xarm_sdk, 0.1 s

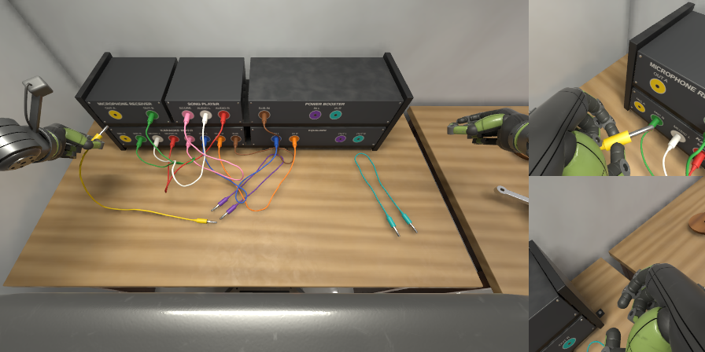R 461 -429 263, 54 51 -66, 56 -81 -17, 14, tips 17 26 106, 17 67 108, 6 43 74, -10 40 66, -22 39 59. L 453 412 206, 43 -37 -83, -48 -87 14, 0, tips 18 -37 105, 19 -57 107, 6 -45 62, -10 -43 56, -22 -42 50. Base. Head 0 58. Camera 89 0 639, 53 0 -85, 0 -100 0
right.set_servo_cartesian([461.3, -429.2, 262.7, -165.2, -46.8, 23.5])
right.set_gripper_position(124)
right.move_thumb(17.0, 26.3, 106.5)
right.move_index(17.2, 67.3, 107.8)
right.move_middle(6.2, 43.4, 74.0)
right.move_ring(-9.9, 40.5, 66.2)
right.move_little(-21.5, 38.9, 59.3)
left.set_servo_cartesian([453.4, 411.9, 206.1, 170.4, -33.2, -23.5])
left.set_gripper_position(0)
left.move_thumb(17.8, -36.6, 105.4)
left.move_index(18.5, -57.0, 107.5)
left.move_middle(6.5, -45.5, 62.2)
left.move_ring(-9.8, -43.5, 55.7)
left.move_little(-21.8, -41.8, 50.5)
base.move(0.0, 0.0, 0.0)
head.move(0.1, 58.3)

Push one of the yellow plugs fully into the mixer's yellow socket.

right.set_servo_cartesian([461.3, -429.2, 262.7, -165.1, -46.8, 23.4])
right.set_gripper_position(126)
right.move_thumb(17.0, 26.6, 106.7)
right.move_index(17.5, 67.1, 107.8)
right.move_middle(6.2, 43.5, 74.1)
right.move_ring(-9.9, 40.5, 66.4)
right.move_little(-21.3, 39.5, 59.6)
left.set_servo_cartesian([473.9, 438.7, 155.2, 169.6, -31.7, -12.1])
left.move_thumb(22.7, -65.0, 81.8)
left.move_index(25.7, -28.8, 83.5)
left.move_middle(6.5, -45.4, 61.7)
left.move_ring(-10.2, -43.5, 54.9)
left.move_little(-22.0, -42.2, 50.0)
